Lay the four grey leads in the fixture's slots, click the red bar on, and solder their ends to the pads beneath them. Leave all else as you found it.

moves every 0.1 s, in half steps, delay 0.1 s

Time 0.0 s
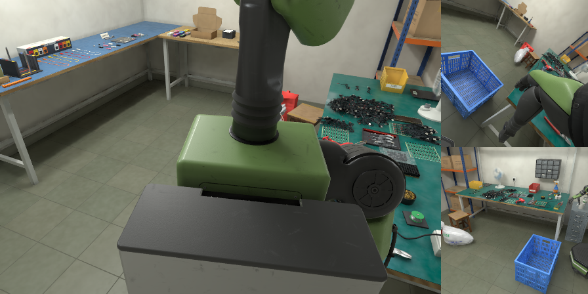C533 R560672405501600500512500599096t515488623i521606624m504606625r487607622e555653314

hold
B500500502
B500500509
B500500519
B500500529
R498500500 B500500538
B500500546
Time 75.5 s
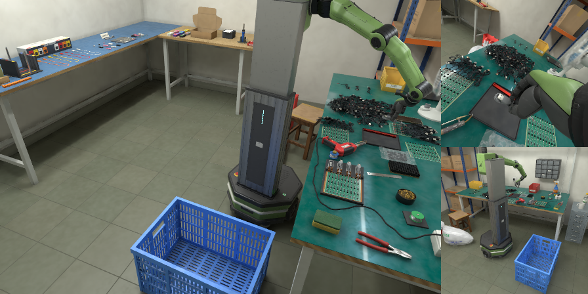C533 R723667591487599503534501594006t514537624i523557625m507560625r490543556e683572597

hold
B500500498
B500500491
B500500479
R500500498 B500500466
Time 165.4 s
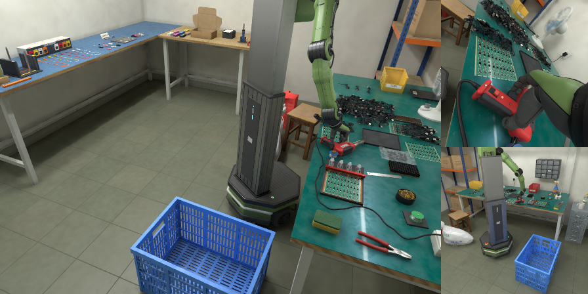C533 R657702579508599488583500555067t517508624i526590626m512590625r490539561e611587583

Rt499503501i499494500m494502500r500501503
Rt500503500i500493500m495500500
Ri500495500
Ri500495500m498499500
Rm499499500
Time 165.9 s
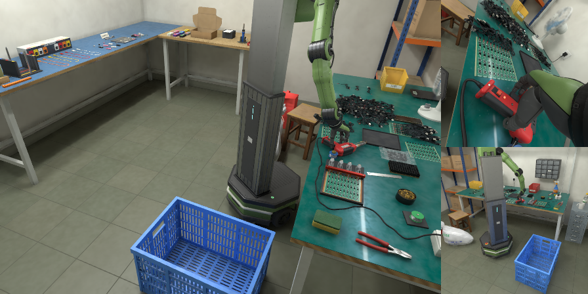C533 R657702579508599488583500555067t515509624i524588625m503593625r490540566e611587583

Ri500496500m499499500
Ri500496500m500499500
Ri500496500m500499500
hold
Rm501499500
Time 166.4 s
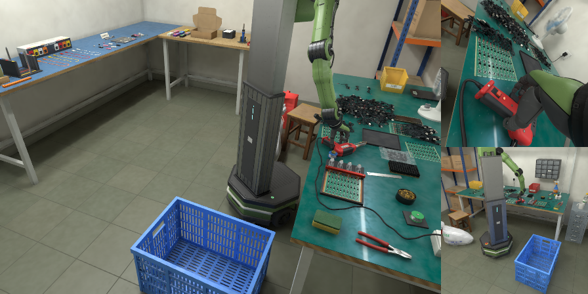C533 R657702579508599488583500555064t515509624i524585625m503591625r490540566e611587583

Ri500497500
Rm501500500
Rm502500500
hold
Rm501499500
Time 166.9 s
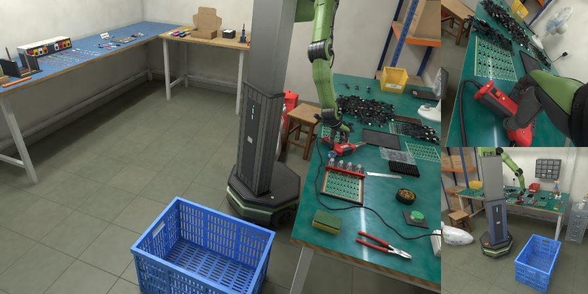C533 R657702579508599488583500555063t515509624i524584625m505590625r490540566e611587583

Rm501497500
Rt500502500m500498500
R498502498500502500500t500506500i500499500m500495500
R495502497502504502500i500500499m500495500
R493502497502506502500t499500500i500499500m500495500
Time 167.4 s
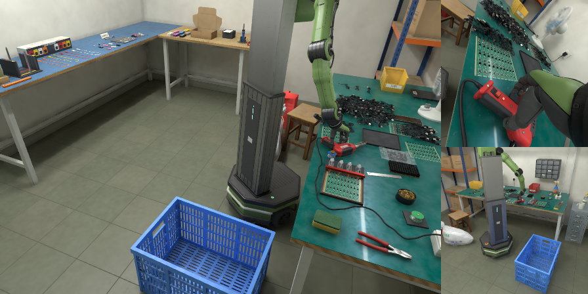C533 R657702579508599488584500555060t515510624i524584625m506587625r490540566e611587583

R493502497t500498500i500499500m500495500
R496502499500502500500t500504500i500497500m500498500
R498500498500502500500t502530495i499485499m500487498r500501498
Rt505551483i498473496m499476493r500500497
Rt507559472i497468492m499470489r500500497
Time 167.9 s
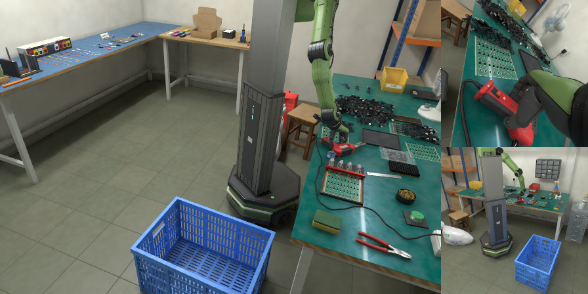C533 R655702578507599489585500552054t515513624i524583625m506582625r490540565e611588583

Rt506551474i497471492r500500497
Rt507554471i497465489m499469488r500500497
Rr500500497
Rr500500497
R500494500500500500500t505549476i499470492m499474491r500501497
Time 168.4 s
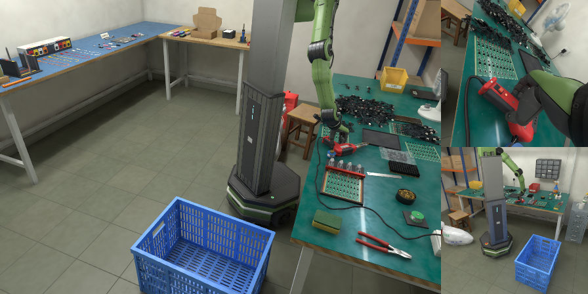C533 R656702578507599489585500552041t516521624i522578625m506576624r490540560e611587583

R500478498505500503500t504543482i500475494m499478493r500501497
R500460498508500507500t503542483m499479493
R497446497510500508500t504546479i498473493m499477491r500501499
R500440498514498509500t506551475i497470492m499474490
R517438504514498509500t507555469i497467490m499471488r500502499
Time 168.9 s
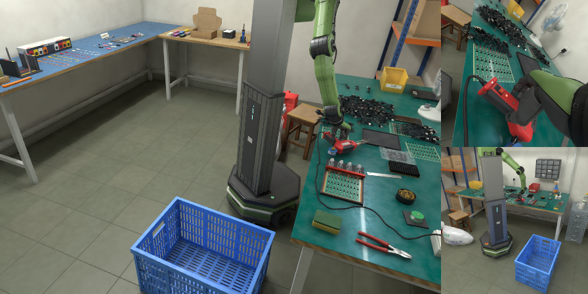C533 R655695578502600494585501553042t515520624i524578625m507576625r490542556e611580577

R545444509510498506500t508556469
R572458501497498505500
R587470487483500506500m496470488
R586482473471508506500
R572486462462516506500
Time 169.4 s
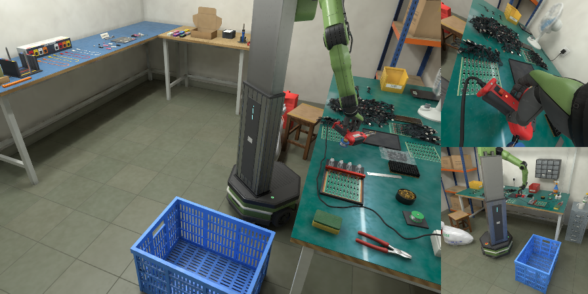C533 R668682577496600496584506554041t513520624i525577625m508576625r490543555e622567568

R548488465460526507500
R525488474460532505500
R506488472460532505500
R491486467458528505500
R471484463457526507500
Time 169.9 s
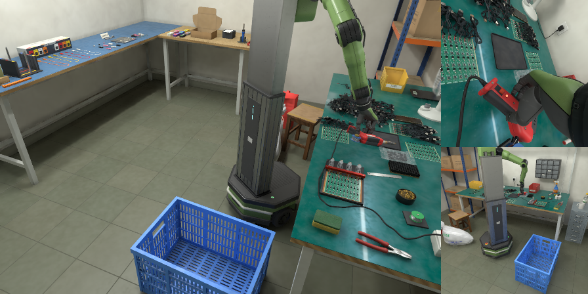C533 R678679567484593465592526528041t514520624i523577625m505575625r490543555e630563566

R453484461457524511500
R437484454458522513500
R425486449459520517500
R419486448462518521500
R414488451466514524500
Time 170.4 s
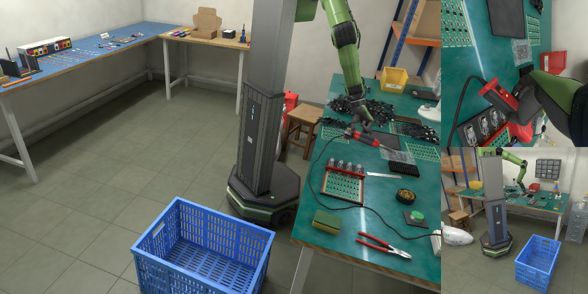C533 R665675555465572440591541496041t514520624i523577625m505575625r490543555e625566567

R409492458471512525500
R406496463475512526500
R406498465475514526500
R406502465477516527500
R411510468481516525500
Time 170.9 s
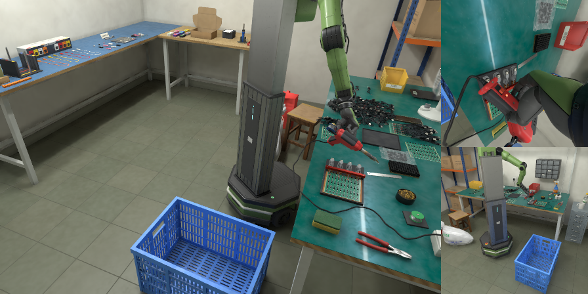C533 R640672543444544430578556473041t515520624i523577625m505575625r490543555e616571571

R425518473486516521500
R461530488494512510500
R494532499502506502500
R507520503
hold
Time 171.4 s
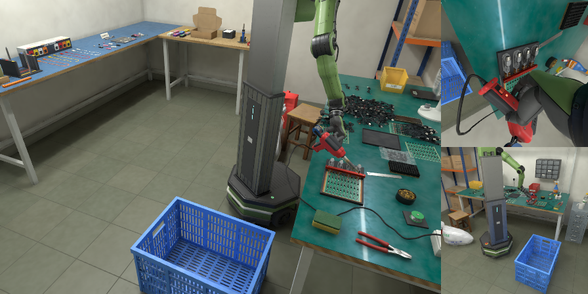C533 R625678538431530434566563459041t515520624i523577625m505575625r490543555e611580577

hold
hold
hold
Rt508556468i497467489m500472488r500494503
hold
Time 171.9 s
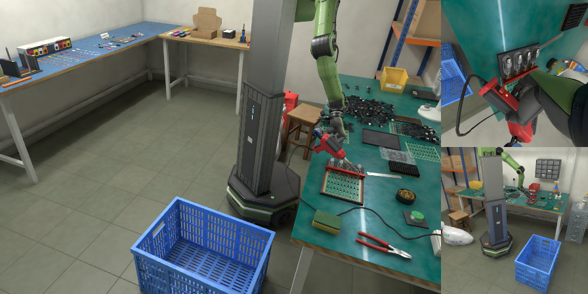C533 R625679538431531434566563460041t515520624i523577625m505575625r490543555e611580578

hold
Rm498471488
hold
hold
hold
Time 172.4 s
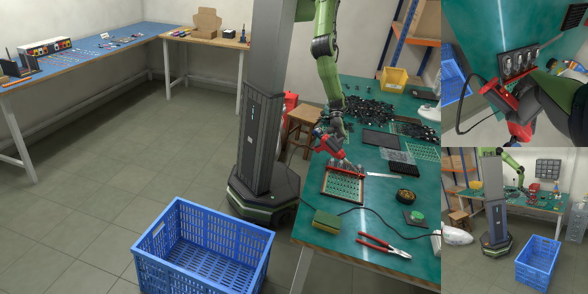C533 R626679538431531434567563460041t516521624i522578625m506576625r490538558e611580578

hold
hold
R502512502500502500500
R505524503502502502500
R505526505502502502500
R505518503500502502500
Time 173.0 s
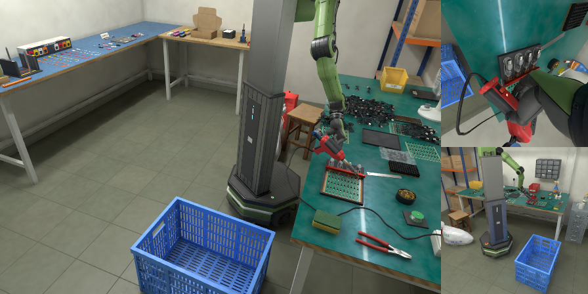C533 R626681539431531435566564460041t516521624i522578625m506575625r490538558e612583579

R504512501
R502508500500500500500
R498504500500500500500
hold
hold
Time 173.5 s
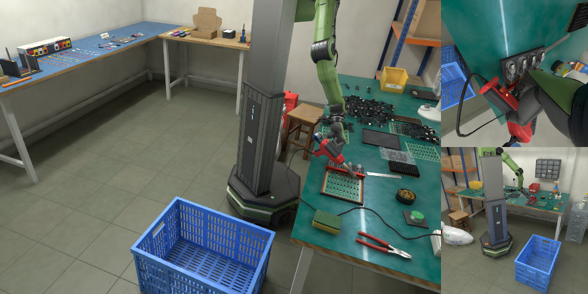C533 R627685539429531436565565460041t516521624i522578625m506575625r490538558e614586582

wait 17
R500500502
R500500502500500500500
hold
R500498502
hold
hold
hold
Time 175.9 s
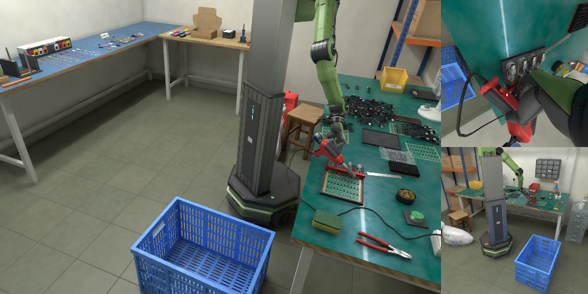C533 R627685539429532437565565460041t516521624i522578625m506575625r490538558e614587582

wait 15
R500500500
hold
hold
hold
hold
hold
hold
hold
hold
hold
hold
hold
hold
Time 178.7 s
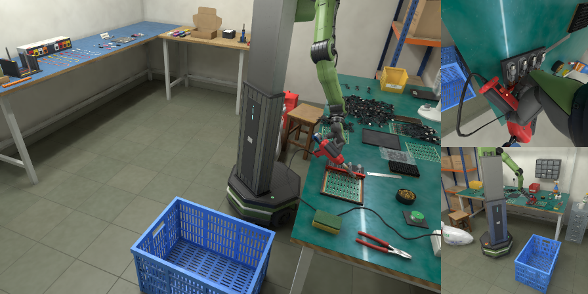C533 R627686539429532437565565460041t516521624i522578625m506575625r490538558e614587582

hold
hold
hold
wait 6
R496478501498498500500
R494458501496496499500
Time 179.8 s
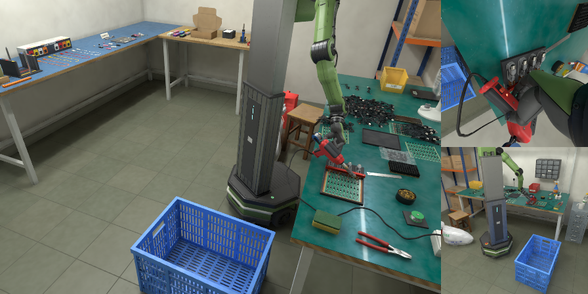C533 R627685539429532437565565460041t516521624i522578625m506575625r490538558e614587582

R500444502495496495500
R516444507498492490500
R549460520507488484500
R580480530516484478500
R596496536522482477500
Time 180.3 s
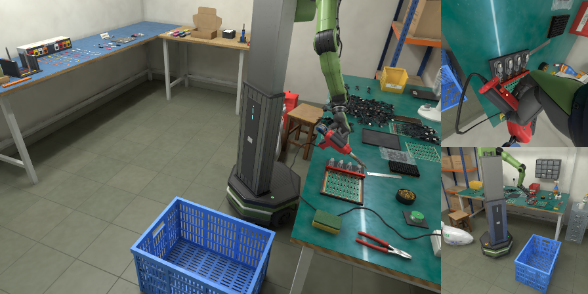C533 R633674541438539432574558466041t516521624i522578625m506575625r490538558e612575573

R596502536524482476500
R594504539525484476500
R593504541528484478500
R588506548532482479500
R583510553535480480500
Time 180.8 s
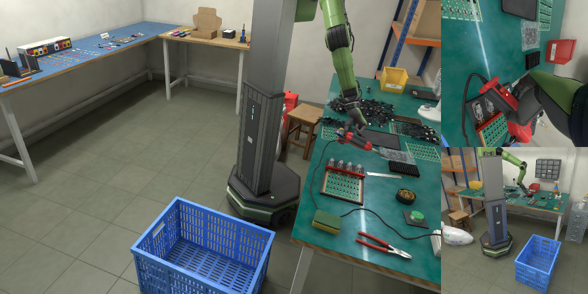C533 R659676551460566436589545492041t516521624i522578625m506575625r490538558e621569569

R575510551539476483500
R566510547540474485500
R544512544541474489500
R524512546541474491500
R505512542541472493500
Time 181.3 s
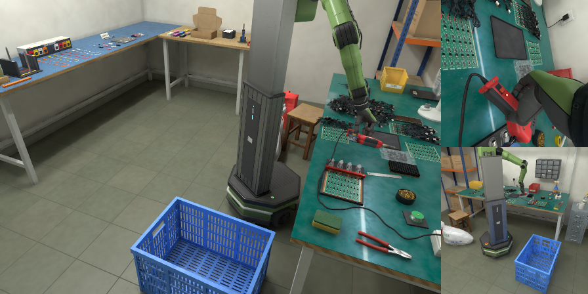C533 R676681565483589458592530526041t516521624i522578625m506575625r490538558e628566567

R488510539539470491500
R466512540541470491500
R446512543541476489500
R424518537533484491500
R413524525523492491500
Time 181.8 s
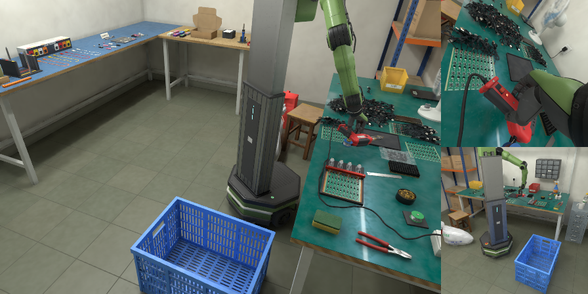C533 R669684577497600491584507554041t516521624i522578625m506575625r490538558e623568569

R426536506507500492500
R450546495494502493500
R481556498488502490500
R503558505486502491500
R510550508488502492500
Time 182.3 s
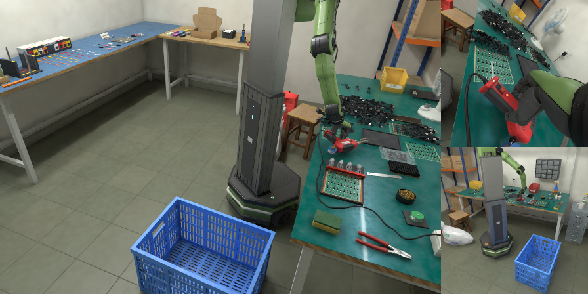C533 R656696578505600492583500555041t516521624i522578625m506575625r490538558e611580577

R505536503490500494500
R500520500
hold
hold
hold
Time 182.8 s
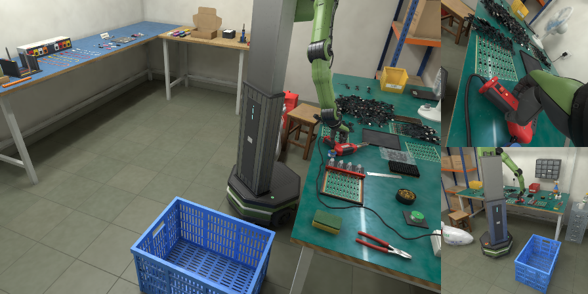C533 R657702579509599487583500555041t517521624i522578625m505575625r490538558e611588584

R500504498t502532489i499482496m500485495
Rt499500500i500500501m500499500
Rt500499500i500502500m500501500
Rt500498500i500502500m500502500
Rt500499500i500501500m500501500
R493502497t499494499i500504500m500504500r500501502
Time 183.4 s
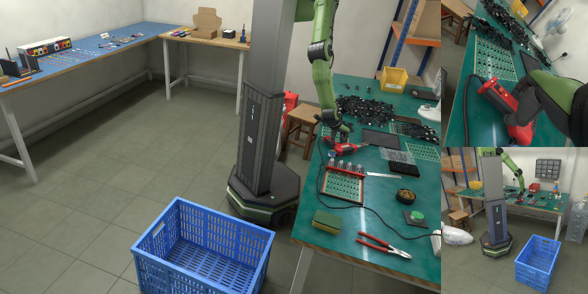C533 R658703579509599487583499555052t517515624i522584626m505581625r490538558e611588584

Rt499484499i501513500m501513500r500501504
Rt498483499i502516499m501515499r500501505
Rt499491500i502510499m501511499r500501504
Rt499500501i501499500m501500500r500502503
Rt500504501i500493501m500494501r500501502
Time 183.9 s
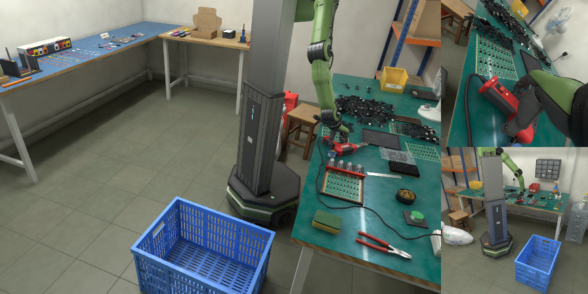C533 R657703579509599487584500555086t515499624i523601625m506598625r490539564e611588584

Ri500492500m500493500
Ri500494500m500496500r500500501
hold
hold
hold
R500490500502500502500
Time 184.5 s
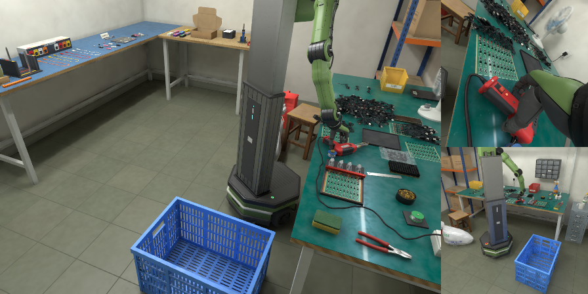C533 R657703579509599487584500555074t515502625i523591626m506591625r490540566e611588584

R502474498505500503500i500499500
R502458498508500507500
R500450500512498508500
R502438500515498511500
R503424495520498516500
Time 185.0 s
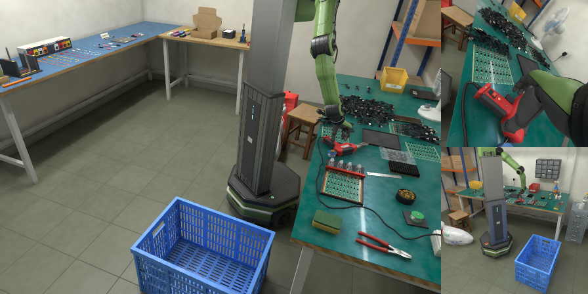C533 R657694579504600494583500556073t515503625i523591626m506591625r490540566e611581578

R501428496520498516500
R502448500517498513500
R500470502510498508500
R500486500505500503500
hold
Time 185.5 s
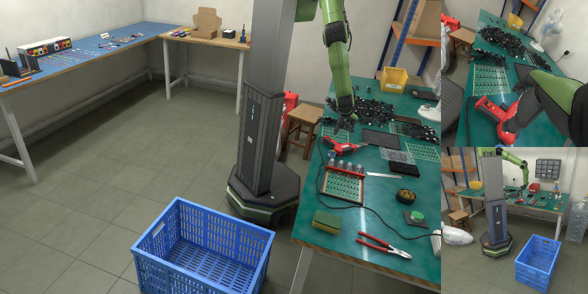C533 R657680578493600507582502557073t515503625i523591626m506591625r490540566e618565568

hold
hold
hold
hold
hold
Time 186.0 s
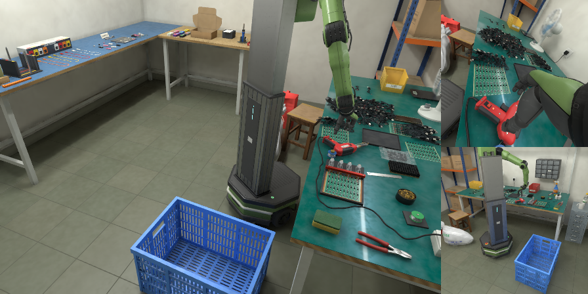C533 R657680578493599507582502557073t515503625i523591626m506591625r490540566e618565568

hold
hold
hold
hold
hold
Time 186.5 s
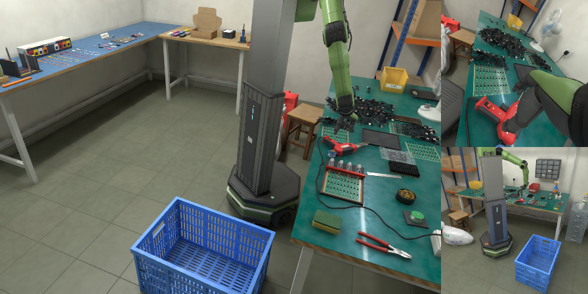C533 R657680578493599507582502557073t515503625i523591626m506591625r490540566e618565568

done
